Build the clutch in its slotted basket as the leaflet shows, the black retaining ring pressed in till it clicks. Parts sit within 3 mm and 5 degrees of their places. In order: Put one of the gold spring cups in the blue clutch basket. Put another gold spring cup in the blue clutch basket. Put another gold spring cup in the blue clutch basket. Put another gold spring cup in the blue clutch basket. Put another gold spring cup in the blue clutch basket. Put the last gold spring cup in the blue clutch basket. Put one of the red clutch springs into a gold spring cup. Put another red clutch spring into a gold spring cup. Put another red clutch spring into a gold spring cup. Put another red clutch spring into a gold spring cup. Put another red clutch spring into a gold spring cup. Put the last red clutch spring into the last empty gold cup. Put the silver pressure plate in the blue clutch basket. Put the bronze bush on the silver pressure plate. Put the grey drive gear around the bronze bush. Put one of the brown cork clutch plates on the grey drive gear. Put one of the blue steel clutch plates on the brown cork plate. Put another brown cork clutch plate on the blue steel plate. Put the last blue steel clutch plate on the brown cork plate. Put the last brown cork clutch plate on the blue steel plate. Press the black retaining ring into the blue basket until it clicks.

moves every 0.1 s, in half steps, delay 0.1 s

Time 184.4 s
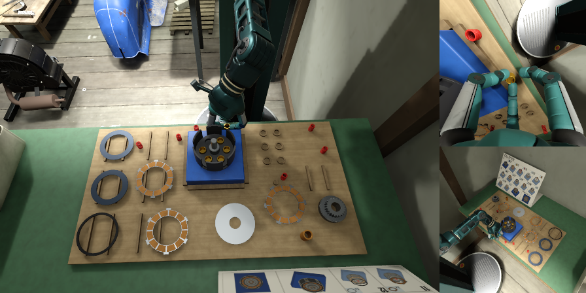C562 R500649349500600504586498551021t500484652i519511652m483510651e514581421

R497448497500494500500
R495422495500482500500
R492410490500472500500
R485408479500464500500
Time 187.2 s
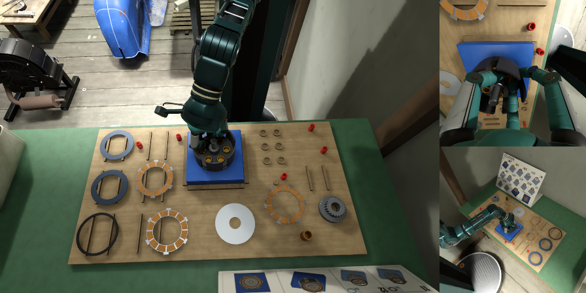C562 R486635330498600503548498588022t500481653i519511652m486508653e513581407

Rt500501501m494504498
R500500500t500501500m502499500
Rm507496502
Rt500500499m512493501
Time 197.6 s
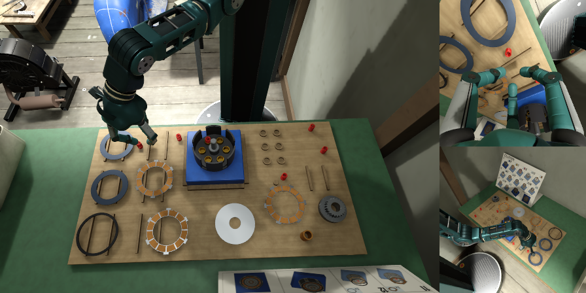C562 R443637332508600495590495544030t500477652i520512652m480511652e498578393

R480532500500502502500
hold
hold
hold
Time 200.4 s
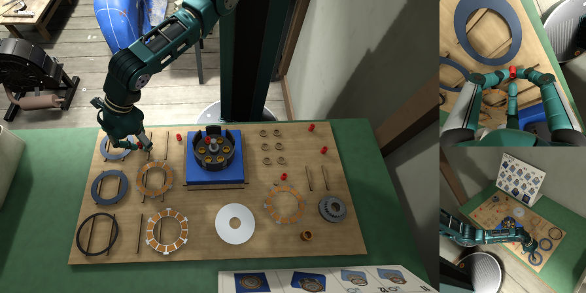C562 R439647332507600495590496542019t500484652i514508652m481511652e495577391

R508454498
R523434493500502500500
R540424487500506500500
R563430480500514500500
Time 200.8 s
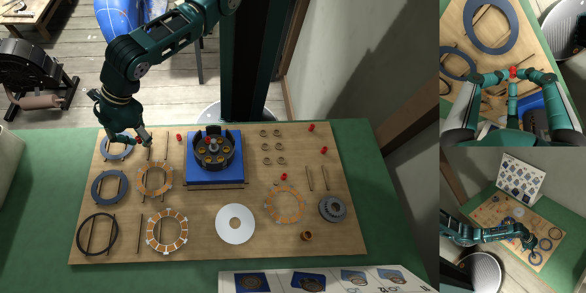C562 R442637331507600495591496541019t500484651i514508651m481511652e497577392

R581442475500522500500
R592456472502528500500
R594462472500530498500
R594468472500532498500
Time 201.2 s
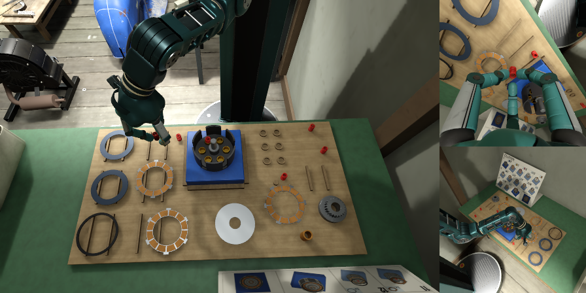C562 R459625326505600494596497526019t500484651i514508651m481511652e503578392

R596470470500530498500
R596468470502526500500
R596468470502522500500
R598472469
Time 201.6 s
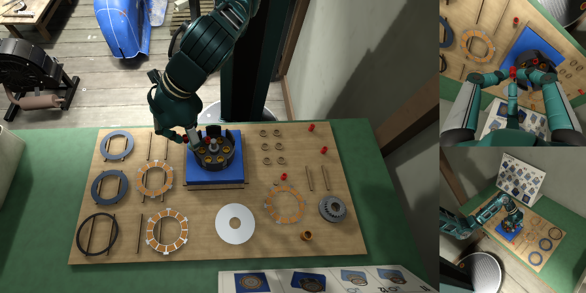C562 R479618320504600493600497506019t500484651i514508651m481511652e508578388

R594482470500504498500
R569516479
R540550487
R515558495
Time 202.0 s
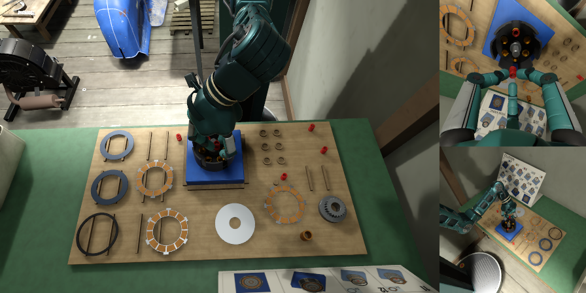C562 R495618314503600492600497502019t500484651i514508651m481511652e513577383

R504546499
R500524500
R500508500
R500500500
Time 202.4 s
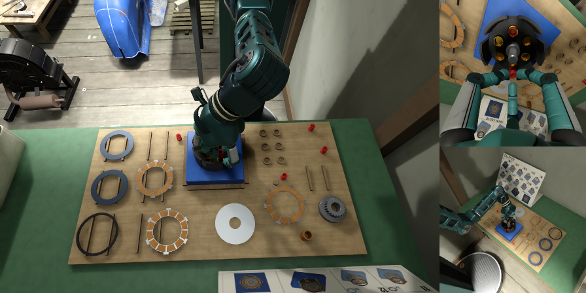C562 R496626314504600492600496502019t500484651i514508651m481511652e513577384

hold
R500502502
R500512502
R500522502
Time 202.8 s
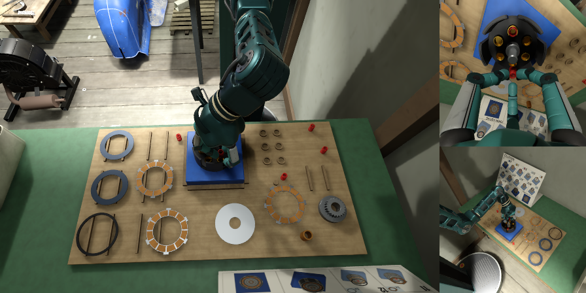C562 R497627314504600492600496502019t500484651i514508651m481511652e513577384

R500526502
R500526500
R500520500
R498514500
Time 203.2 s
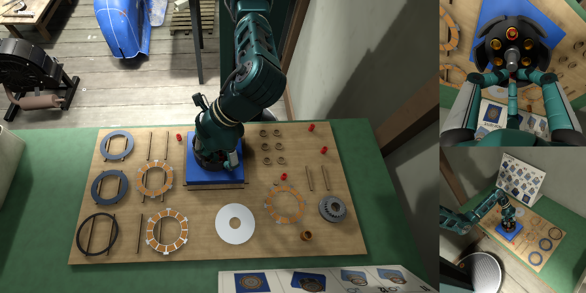C562 R497632314504600493600496502019t500484651i514508651m481511652e513577385

R498508500
hold
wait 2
Rt500500501i500500501
Rt500499500i499500500
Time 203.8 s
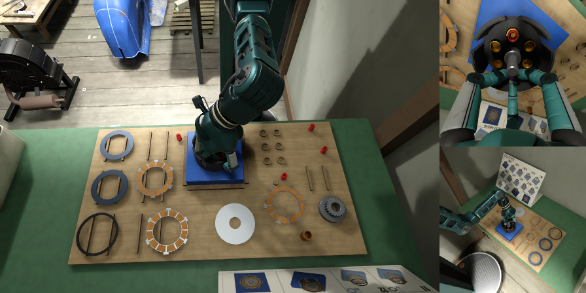C562 R496633314504600492600496502019t500484651i514508651m481511652e513577385

Ri501500500m499501500
Rt500499499i501501499m498501500
Rt500498500i502501500m497501500
Rt500498500i502501500m499500500
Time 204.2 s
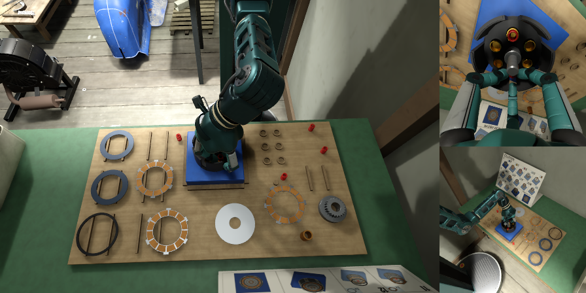C562 R496633314504600492600496502021t500483651i515509651m480511652e513577385

Rt500497500i502501500
Rt500496501i503502501
hold
Rt500497501i503501501
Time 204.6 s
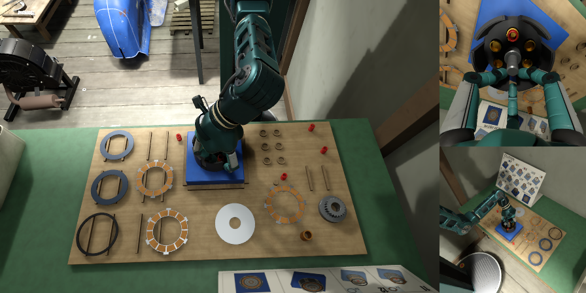C562 R496633314504600492600496502026t500480651i517510651m479512652e513577385

R500498500
R500496500
R500482500
R500460500
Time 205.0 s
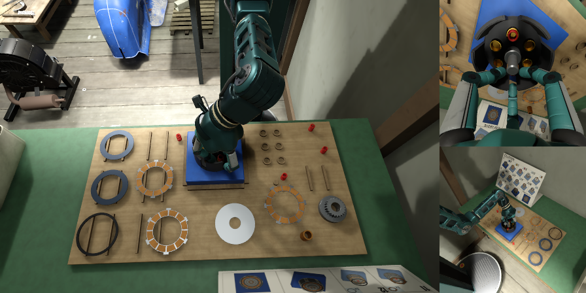C562 R496633314504600492600496502029t500477652i519511652m480512652e513577385

R515442503502496500500
R539440508504492501500
R564460513504486501500
R586496519506484501500
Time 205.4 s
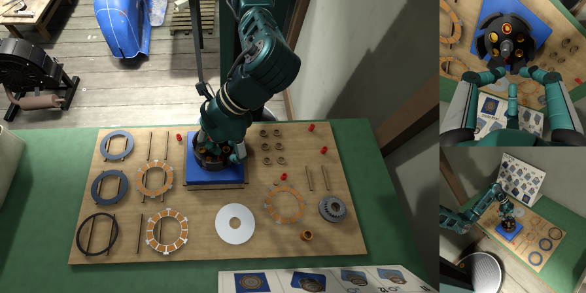C562 R501622315504600494600497506029t500477652i520511652m480512652e514577385

R599524522508482500500
R603534521509480502500
R602532519508478500500
R603532521508478500500
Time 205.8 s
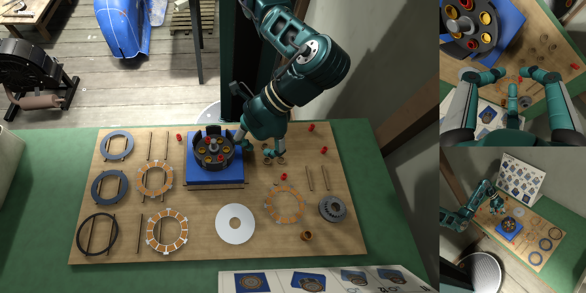C562 R522626320503600500598498519029t500477652i520511652m480512652e520577386

R601532522508480500500
R601532522506480501500
R600532520506480501500
R602532519506482499500
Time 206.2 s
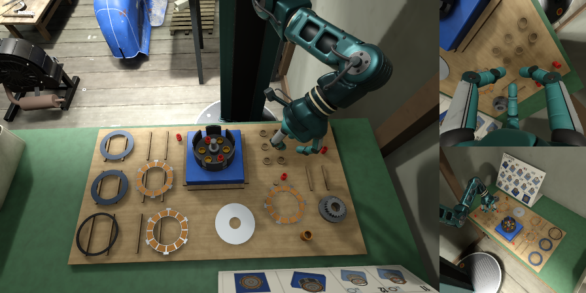C562 R540632323501600505595497532029t500477652i520511652m480512652e527576385

R598532520506486499500
R590530520504490499500
R573528515
R552526512
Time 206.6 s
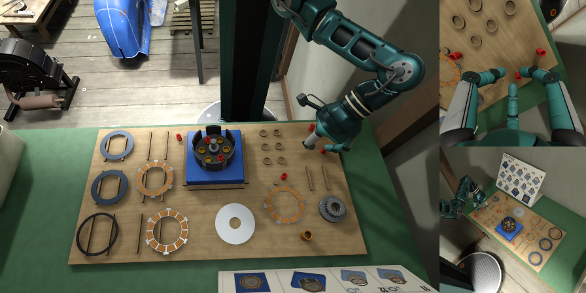C562 R562639328500600509590496542029t500477652i520511652m480512652e537573382

R530520506
hold
R502500500
hold
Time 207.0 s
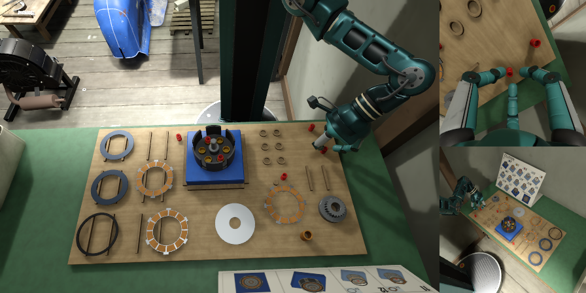C562 R568643329500600509591496542029t500477652i520511652m480512652e541571380

hold
R498512502t500502499i498499499m503499499
R499522504t500510496i487493494m513492494
R501524504t500502499i497498499m503498499
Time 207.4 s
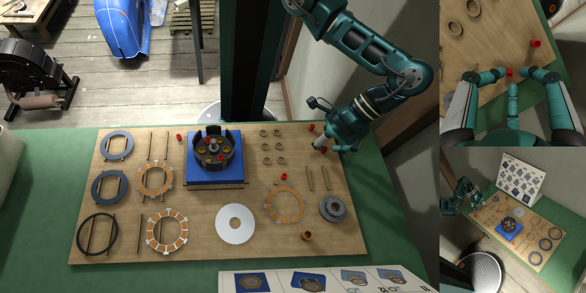C562 R568644329501600509591496542027t500478652i519511652m481511652e541571380

R500518500t500510496i487493494m513492494
R500510500t500495503i506504504m494503504
hold
Rt500494503m492505504
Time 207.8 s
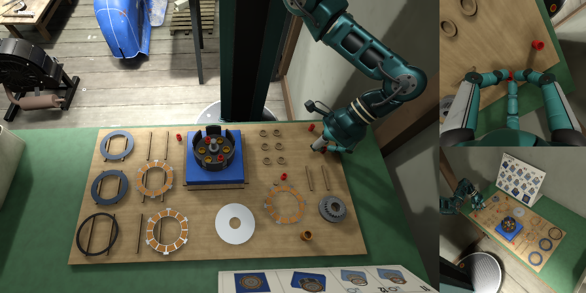C562 R568647329501600509591496542011t500483650i510506648m488507649e542570380

hold
Rt500505500m504498500
Rt500506500
hold
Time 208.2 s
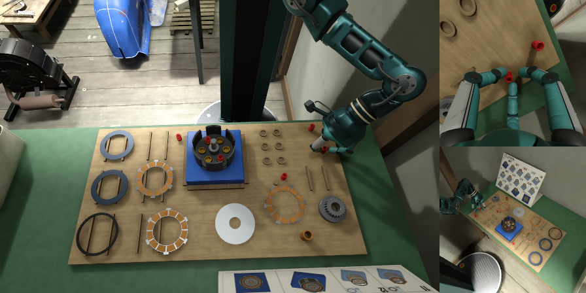C562 R568647330501600509591496542026t500479653i518510653m481511653e542570380

hold
hold
Rt500501499m502499499
Rt500502499
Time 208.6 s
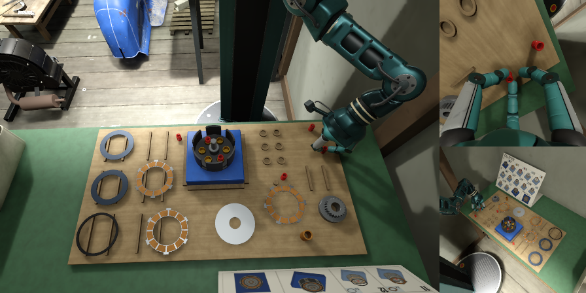C562 R568647330501600509591496542020t500483653i518511653m485508653e542570380

Rm503498499
Rt500503499m503498499
hold
Rm503498498
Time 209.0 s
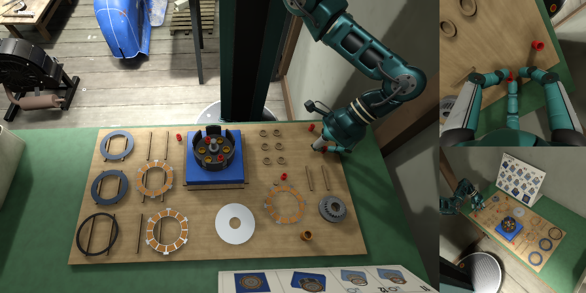C562 R568647330501600509591496542019t500484652i518511653m486508653e542570380

hold
hold
R494478499
R484454501
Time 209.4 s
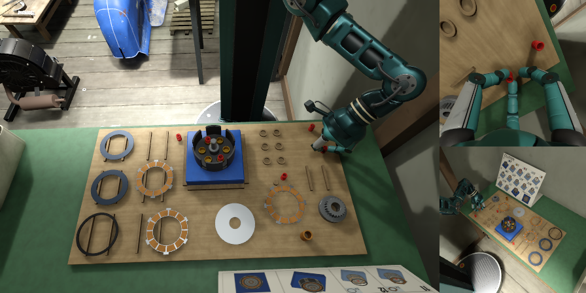C562 R568647330501600509590496542018t500484652i518511653m486508652e542570380

R460438502500504500500
R435436502500510500500
R412446500502514500500
R400458501502518502500
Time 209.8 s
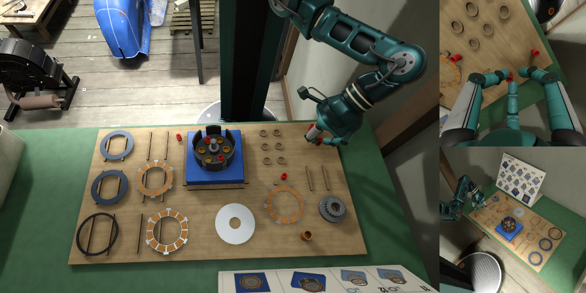C562 R558634330501600508592495538018t500484652i518511653m486508652e536574384

R394466500500520502500
R394470500500520502500
R394472500500520500500
R394472502500522500500
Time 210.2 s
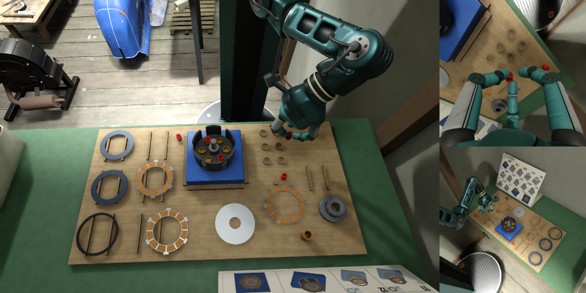C562 R537627330503600509597495525018t500484652i518511653m486508652e526577388

R392472500500522502500
R394472500500520502500
R394472500500518502500
R396474502500516502500
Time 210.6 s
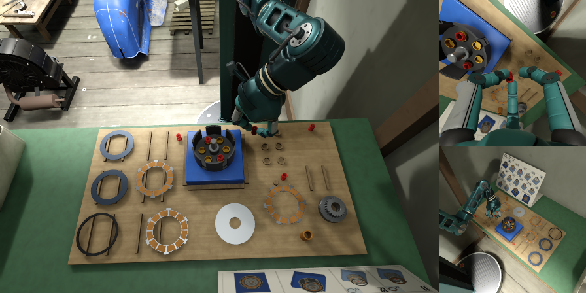C562 R515621330504600508599495510018t500484652i518511653m486508652e519579391

R408494501500512502500
R426518499500508502500
R457536499
R484540499
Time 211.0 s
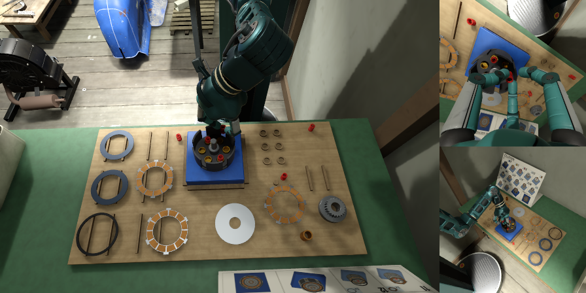C562 R497622331505600508600495502018t500484652i518511653m486508652e514579391

R498526500
R502510500
hold
hold
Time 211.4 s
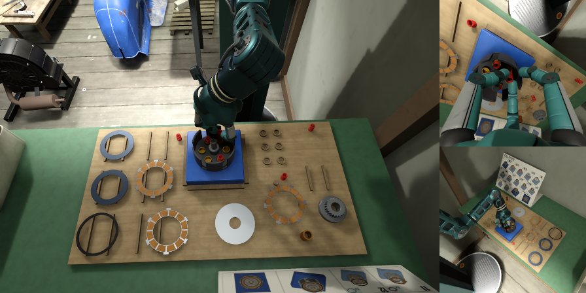C562 R496626331504600508600496502018t500484652i518511653m486508652e513579392

R500510500
R500520498
R500526498
R500524500
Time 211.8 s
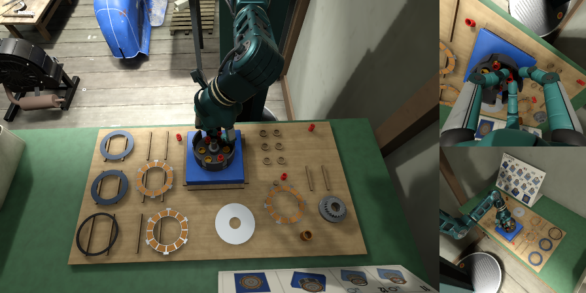C562 R496629331504600508600496503018t500484652i518511653m486508652e513579392

R500520500
R500514500
R500508500
hold
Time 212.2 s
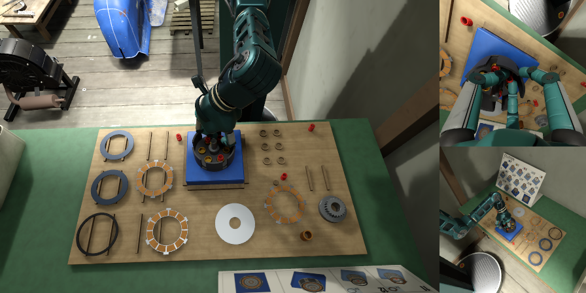C562 R496633331504600508600496502018t500484652i518511653m486508652e513579392

hold
hold
Rt500499500m500500501
Rt500499500m501500500
Ri501501500m499500500
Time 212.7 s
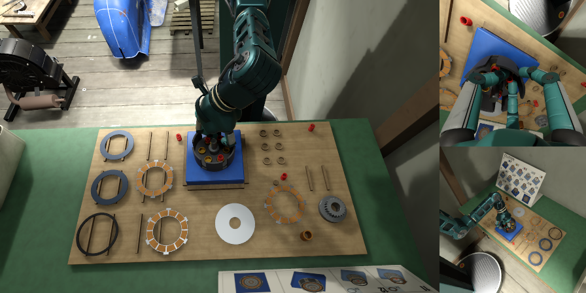C562 R496633331504600508600496502019t500484653i518511653m486508653e513579392

Rt500499500i502501500m499501499
Rt500498500i503502500m498501500
Rt500497500i503502500m497502500
Rt500495500m496503500
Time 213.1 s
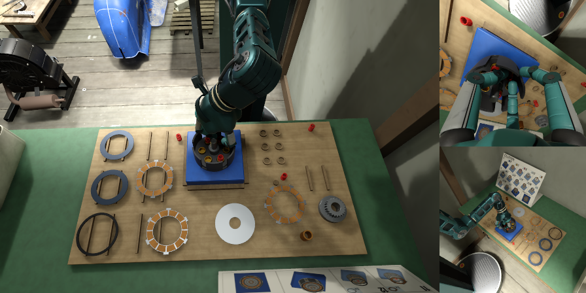C562 R496633331504600508600496502023t500482653i520512653m485509652e513579392

Ri500500499
Ri499499500m497502500
hold
hold
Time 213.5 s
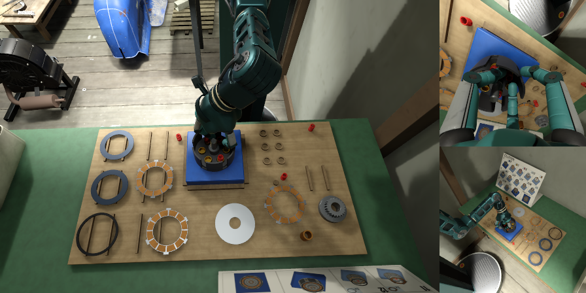C562 R496633331504600508600496502029t500477653i521512652m481511652e513579392

hold
R500498500
R500496500
R502482500
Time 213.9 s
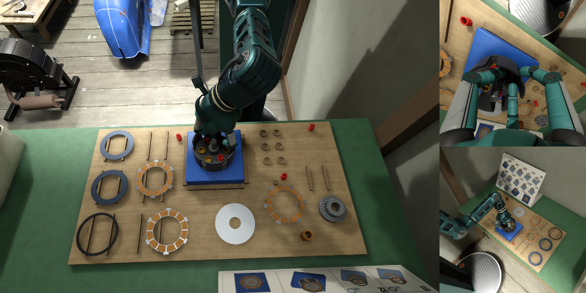C562 R496633331504600508600496502030t500477653i521512653m480511652e513579392

R506462501
R526446505498496500500
R554444513498490498500
R578462520496484499500
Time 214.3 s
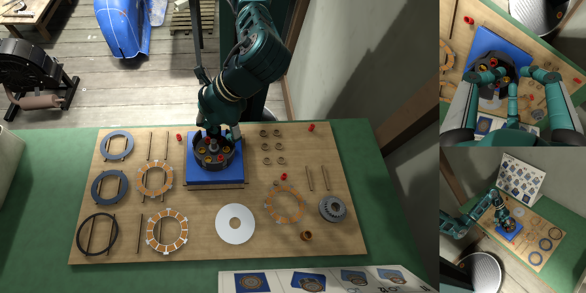C562 R499624331504600507600496504030t500477653i520512653m480512652e514579392

R593488523495482497500
R599508522495480497500
R599520522493478497500
R599522522493476497500
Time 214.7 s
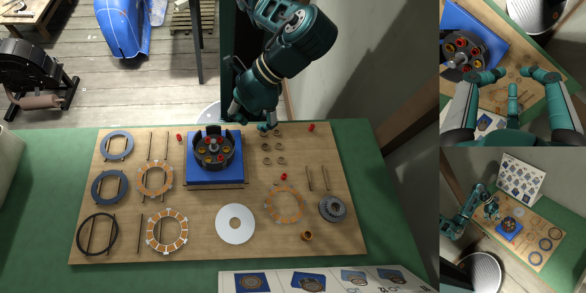C562 R519622335504600504598496518030t500477653i520512653m480512652e517580397

R599524524493474495500
R599522522493476495500
R599524524493476495500
R597526522493478495500
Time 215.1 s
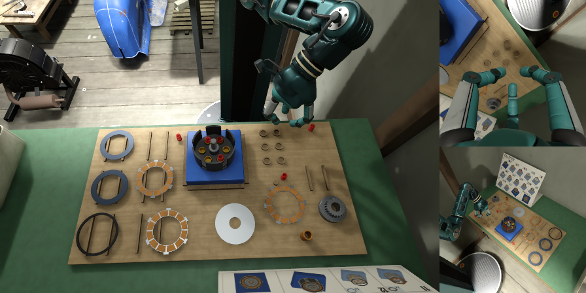C562 R539627340505600499594496535030t500477653i520512653m480512652e519581402

R597530522495480497500
R588536520495484497500
R575546517497490497500
R552550512500494498500
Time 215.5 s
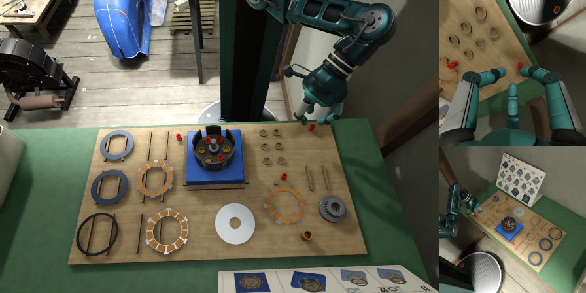C562 R559634344506600496588496548030t500477653i520512653m480512652e523580402

R528546506
R511532502
R502514502500500498500
hold
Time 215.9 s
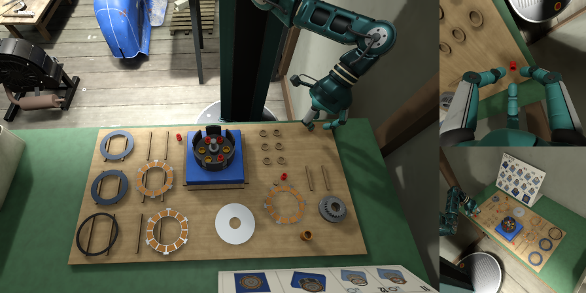C562 R564642345507600496587496549030t500477653i520512653m480512652e527580400

hold
hold
R500512498t500503499i497498499m502499499
R498522500t500507497i491495496m508495496
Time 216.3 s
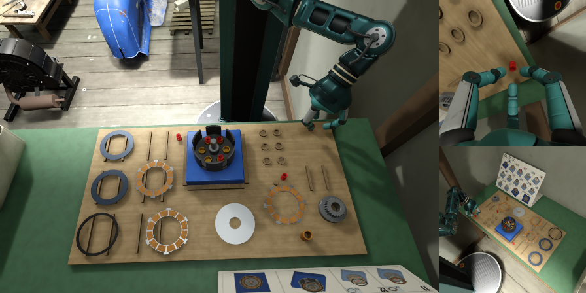C562 R564642345507600496587496549030t500477653i520512653m480512652e526580400

R498524500t500503499i496498499m503498499
R500518500t500498501i501501501m499501501
hold
R500502500
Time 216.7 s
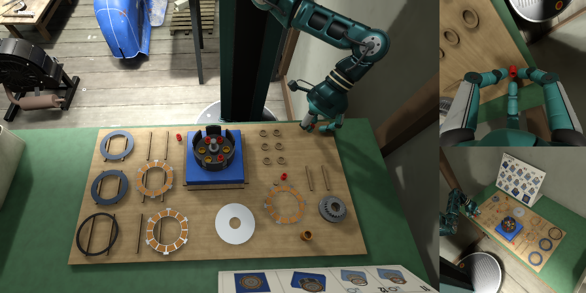C562 R564647345507600496587496549023t500480652i517510652m483510651e527580400

hold
hold
Rt500506500i495497500
hold
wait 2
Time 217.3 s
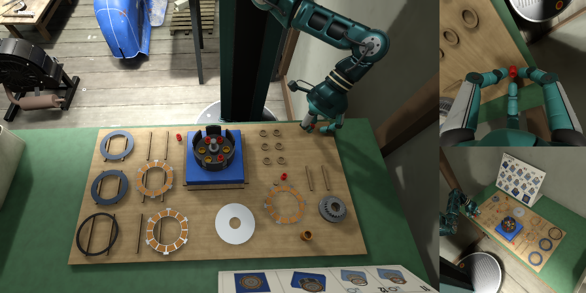C562 R564647345507600496587496549022t500482653i516509653m481511652e527580400

hold
Ri498499499
Rt500502499
Ri497498498
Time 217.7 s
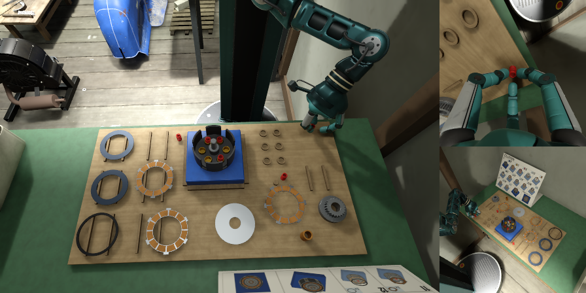C562 R564647345507600496587496549020t500484653i514508653m481511652e527580400

Rt500503499
Ri497498499
hold
hold
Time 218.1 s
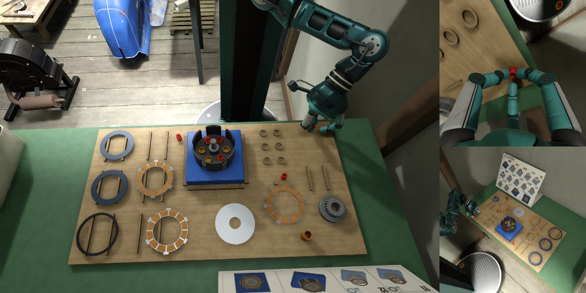C562 R564647345507600496587496549019t500484653i514508652m481511652e527580400

R491480498
R480460494
R458448484500494500500
R438446476500488500500
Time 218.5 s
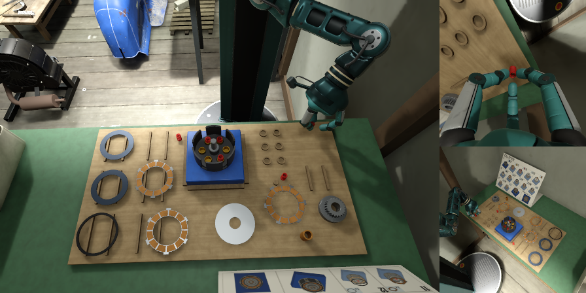C562 R561642344508600496587496549019t500484653i514508653m481511652e525580401

R422448471500482500500
R416454469500476500500
R411460468500474500500
R411462466498472502500
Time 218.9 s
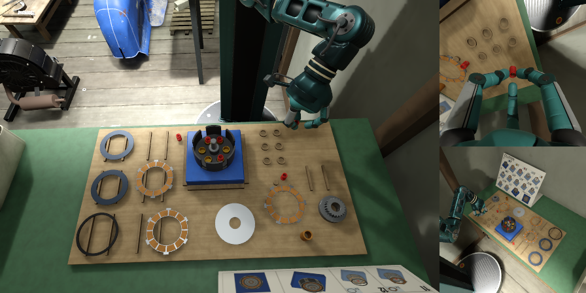C562 R545631338509600497579495561019t500484653i514508653m481511652e519581405

R409460466498470502500
R409462466500470502500
R409462466500472500500
R411462466498472500500
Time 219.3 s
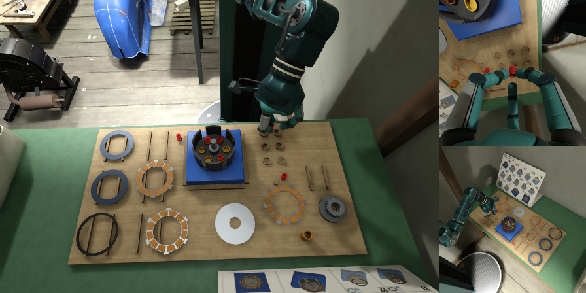C562 R526623332509600499565495576019t500484653i514508653m481511652e515581407

R409466466498474502500
R409478466498478502500
R422506471500484502500
R438532478500490500500
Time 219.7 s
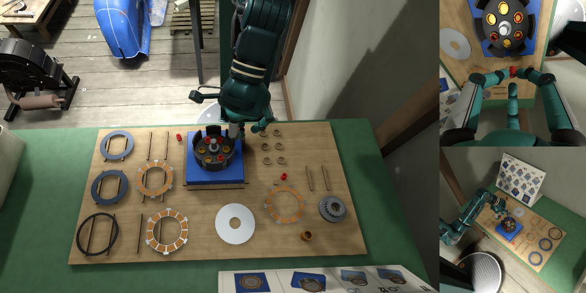C562 R508618325509600500551496586019t500484653i514508653m481511652e514581403

R465544487
R485540495
R498524498
hold
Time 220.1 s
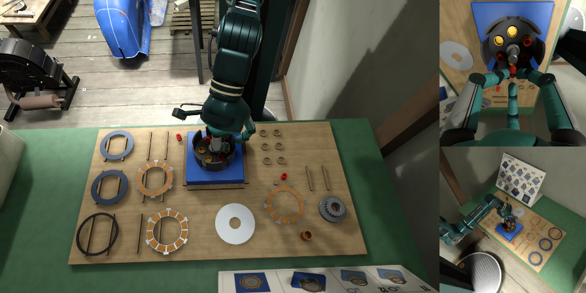C562 R501626323509600501548495587019t500484653i514508653m481511652e513581402

hold
R500500500
R500502500
R500510500
